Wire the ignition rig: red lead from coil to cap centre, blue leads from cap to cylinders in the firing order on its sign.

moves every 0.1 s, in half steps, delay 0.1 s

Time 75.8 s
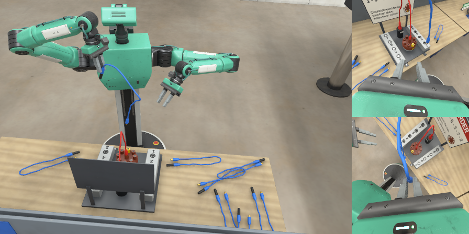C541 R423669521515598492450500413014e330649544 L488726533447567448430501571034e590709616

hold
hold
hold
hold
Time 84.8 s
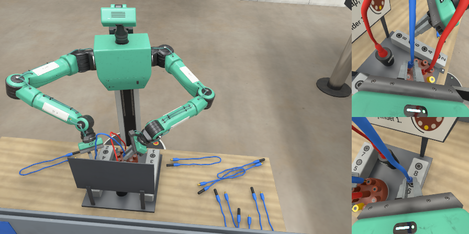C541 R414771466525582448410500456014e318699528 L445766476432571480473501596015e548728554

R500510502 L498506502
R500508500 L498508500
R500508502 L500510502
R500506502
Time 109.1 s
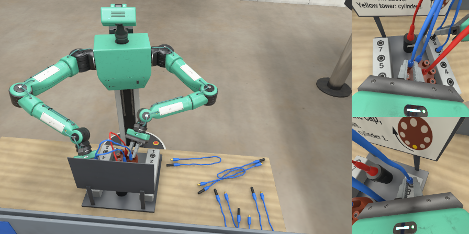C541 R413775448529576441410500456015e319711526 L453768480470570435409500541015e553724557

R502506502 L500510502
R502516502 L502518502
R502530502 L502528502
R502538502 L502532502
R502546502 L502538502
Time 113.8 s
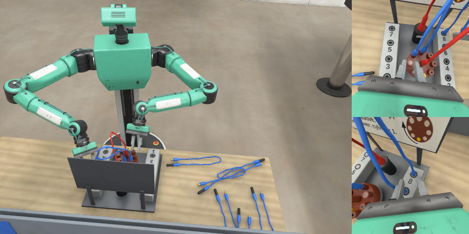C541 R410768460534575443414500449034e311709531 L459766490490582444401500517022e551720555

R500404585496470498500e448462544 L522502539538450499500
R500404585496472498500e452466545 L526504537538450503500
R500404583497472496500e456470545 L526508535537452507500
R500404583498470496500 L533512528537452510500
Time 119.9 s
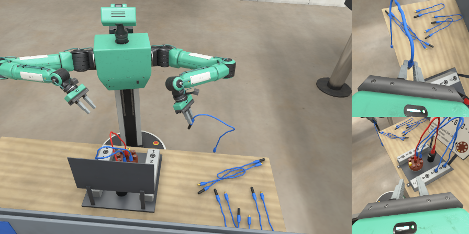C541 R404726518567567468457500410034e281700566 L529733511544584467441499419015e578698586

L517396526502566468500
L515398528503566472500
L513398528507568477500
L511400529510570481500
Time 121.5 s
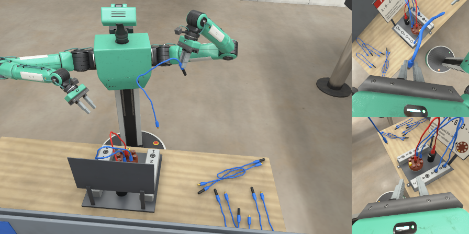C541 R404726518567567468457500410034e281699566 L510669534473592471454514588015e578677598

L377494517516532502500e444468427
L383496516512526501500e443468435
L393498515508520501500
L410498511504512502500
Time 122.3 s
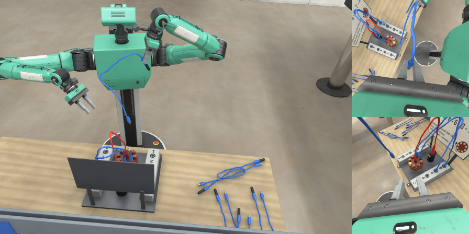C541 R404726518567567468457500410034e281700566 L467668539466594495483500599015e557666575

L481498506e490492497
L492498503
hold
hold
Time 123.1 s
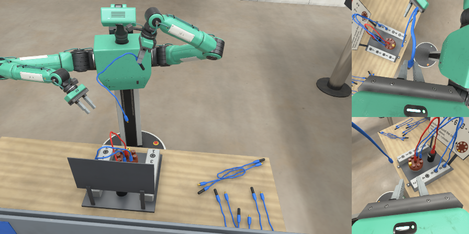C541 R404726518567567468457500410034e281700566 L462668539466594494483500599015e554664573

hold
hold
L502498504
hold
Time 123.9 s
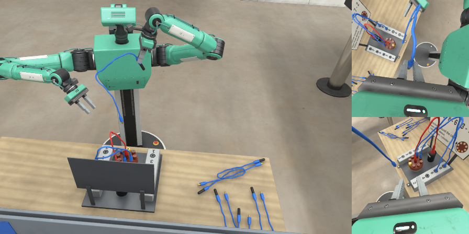C541 R404726518567567468457500410034e281700566 L462668539466594494483500599015e555664574

hold
hold
hold
hold
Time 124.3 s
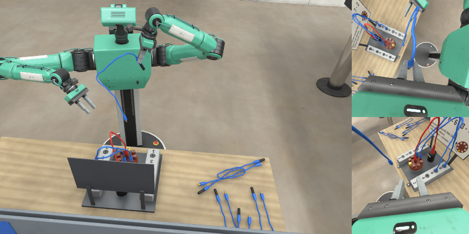C541 R404726518567567468457500410034e281700566 L462668539466594494483500599015e555664574

hold
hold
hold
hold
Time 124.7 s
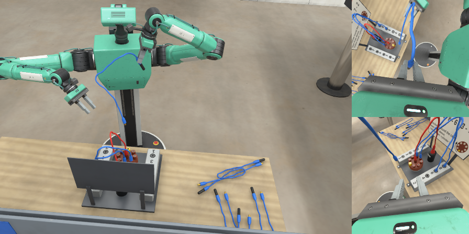C541 R404726518567567468457500410034e281700566 L462668539466594494483500599015e555664574

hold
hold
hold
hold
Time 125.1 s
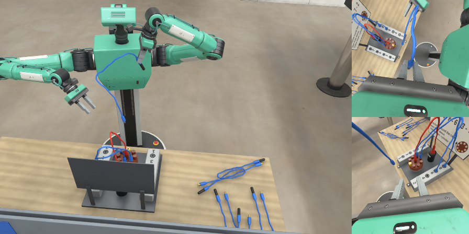C541 R404726518567567468457500410034e281700566 L462668539466594494483500599015e555664574

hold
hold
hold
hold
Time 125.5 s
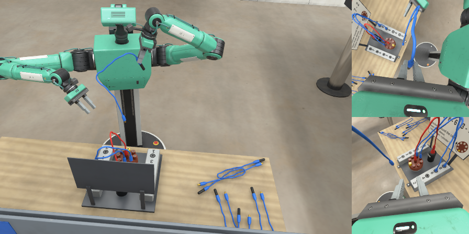C541 R404726518567567468457500410034e281700566 L462668539466594494483500599015e555664574

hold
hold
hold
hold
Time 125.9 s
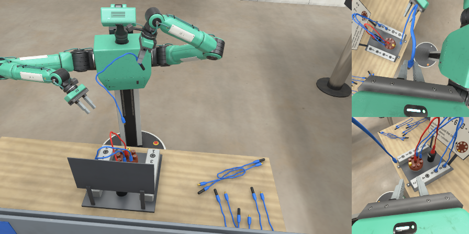C541 R404726518567567468457500410034e281700566 L462668539466594494483500599015e555664574

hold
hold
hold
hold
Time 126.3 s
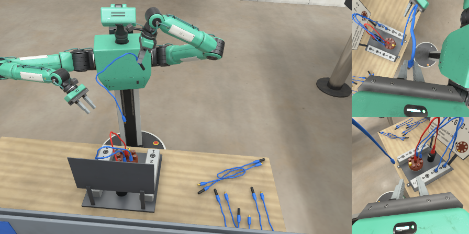C541 R404726518567567468457500410034e281700566 L462668539466594494483500599015e555664574

R521508507500498498500
R543520511498494496500
R571534517499488494500
R588542521499486492500
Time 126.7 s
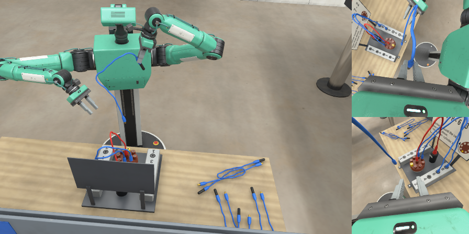C541 R408728519568566470459500409034e283699563 L462668540466594494483500599015e555664574

R596546522499484492500e560498419
R592546521497484492500e562504423
R578538519497488492500e558510434
R554526517499492494500
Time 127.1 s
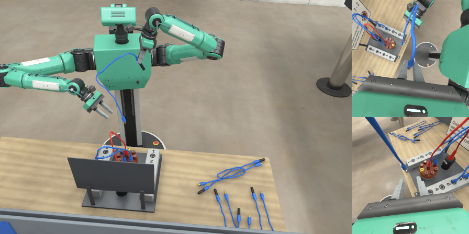C541 R429739523576561478471502404034e297700544 L463668539466594494483500599015e555664573

R529512512
R509502505500498498500
hold
hold
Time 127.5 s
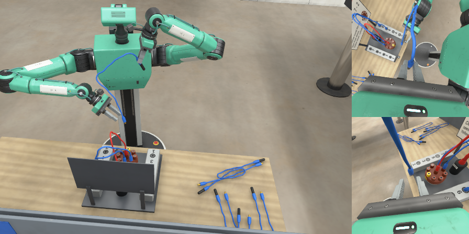C541 R434742524578560480473502404034e300701541 L463668539466594494483500599015e555664574

hold
hold
hold
hold
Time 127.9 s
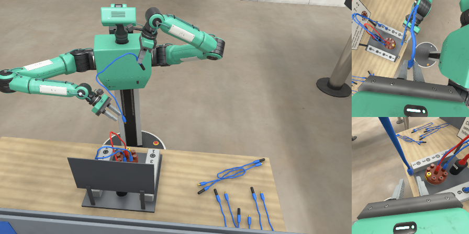C541 R434742524578559480473502404034e300701541 L463668539466594494483500599015e555664574

hold
hold
hold
hold
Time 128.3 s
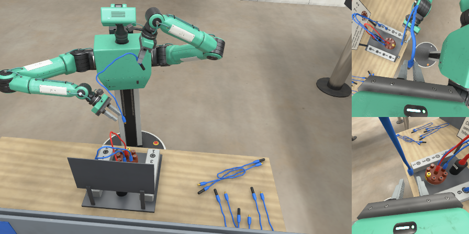C541 R434741524578559480473502404034e300701541 L463668539466594494483500599015e555664574

R510502499498500496500
R519504496497500490500
R527504493499500490500
R529502491499500494500
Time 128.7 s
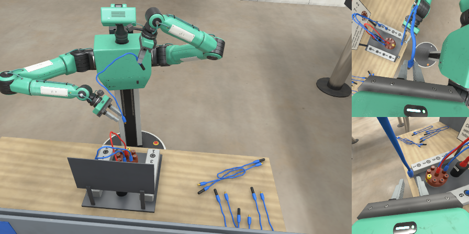C541 R438742523581555479473503404034e301704539 L462668539466594494483500599015e555664574

R527500493
R518500498
R508498499
R502498502
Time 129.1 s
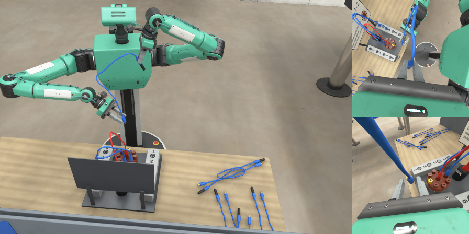C541 R442743521581554479473503404034e305705536 L463668539466594494483500599015e555664574

hold
hold
hold
hold
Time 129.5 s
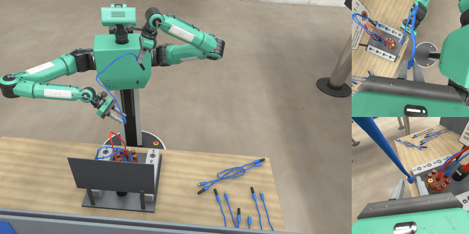C541 R442742521581554479473503404034e305705536 L462668539466594494483500599015e555664574

hold
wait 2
R502498502500500498500
R504498502500500498466
hold
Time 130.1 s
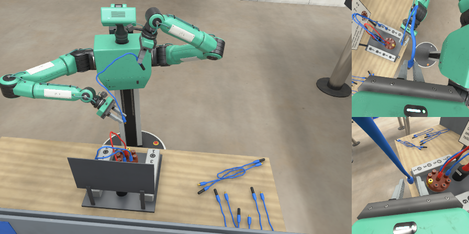C541 R442742521582554479474503404034e305705536 L463668539466594494483500599015e555664574

hold
hold
hold
hold
R489502476500512502500 L505522493498494504500
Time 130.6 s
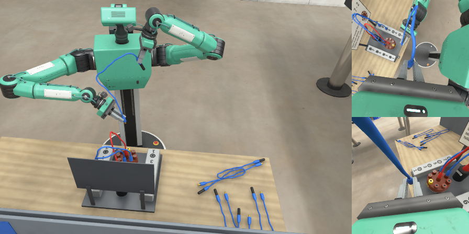C541 R442742521582554479474503404015e305706536 L463668539466594494483500599015e555664574

R474506447501526506500 L513548479497488508500
R463514421503542510500e500506500 L521578462497480510500
R461524407505554513500e513506490 L526598451497476512500
R470540416506560515500 L529610447496474514500
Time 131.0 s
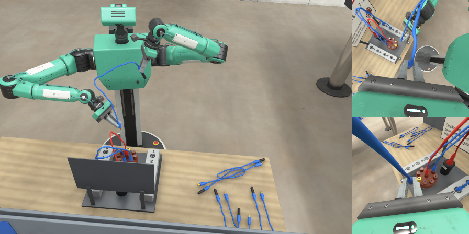C541 R436745509572558463453503412015e304707537 L465680533462592489473501596015e560670574

R484556434506562515500 L529612447494472515500
R499564443507560513500 L529610447494472513500e542568523
R511568443509558511500e589532444 L531610447492472513500e537562527
R521554440507544507500e586520452 L531608447493474511500e532562522
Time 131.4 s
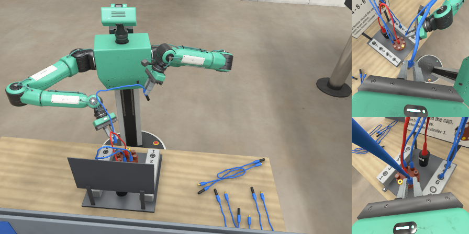C541 R434759492542568440417501444015e319713526 L472707520456586476453500588015e572688580

R528534437505530505500 L531610447491472511500e526560519
R525516447504516502500 L529610447491472511500e524560519
R519506462 L527608447491472511500e520560517
R508500483500502500500 L529608445491474511500e513556512
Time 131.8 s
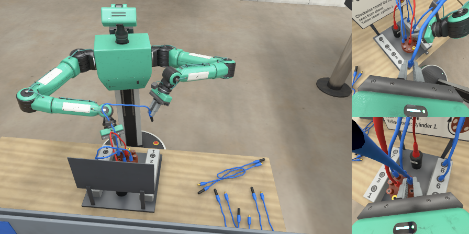C541 R438764481531571437410500456015e329715521 L477728510454581465439500579015e576698583

L529610445489472511500
L529608445489472509500
L525604445489474507500
L513594441489478507500
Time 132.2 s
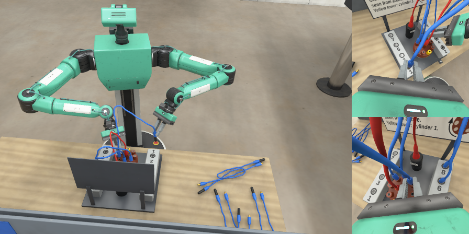C541 R439764480531571436410500457015e331715521 L484754497457574449424500564015e578712585

L497578441491482505500
L483562442494488503500
L472548444496492502500
L471532454
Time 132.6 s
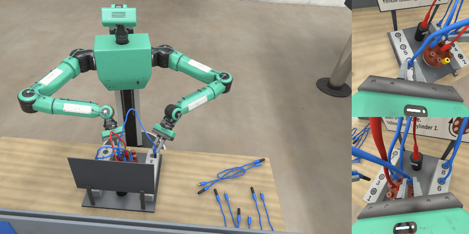C541 R439764480531571436410500457015e331715521 L482767486459571442418500558015e575720580

L478520469500496500500
L488508484e483500478
hold
hold
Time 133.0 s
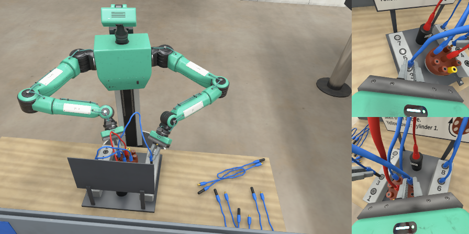C541 R439764480531571436410500457015e331715521 L478771480460571441417500556015e570723574

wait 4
R498498502 L498496502
hold
hold
L498498502
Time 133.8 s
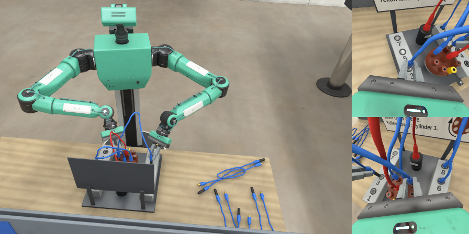C541 R439764480531571436410500457015e330715521 L478771480460571441417500556015e570722573

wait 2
R497506506498500500500 L498508504496500500500
R495512507 L497516508494500499500
R498512504 L495514505
R500508500 L496508500
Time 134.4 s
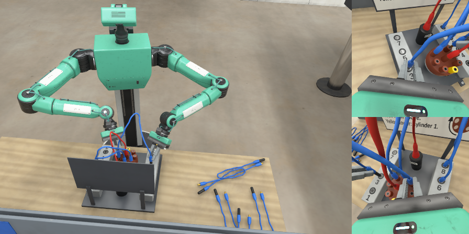C541 R439766480531570436410500457015e330716521 L478773481460569440417501556015e570724574

R500508500 L498508500
R498510502 L500510502
L500506502
hold
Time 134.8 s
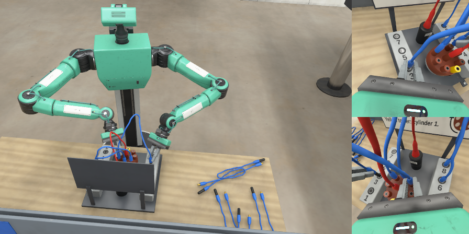C541 R439767480531570436410500457015e330717521 L477775480460569440417501556015e570725574

R500504502
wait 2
R500510502 L500506502
R500518502 L500514502
R498528504 L500524502
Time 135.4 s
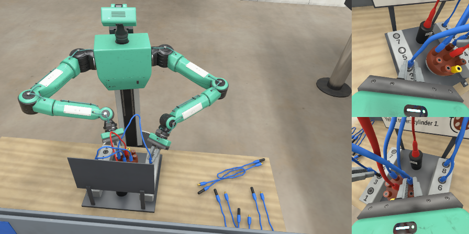C541 R439768480531570435410500457015e330718521 L477776480460569440417502556015e569726574

R498530504 L500528500
R498538504502500502500 L500536500
R498546504 L500542500
R498540502 L500542500
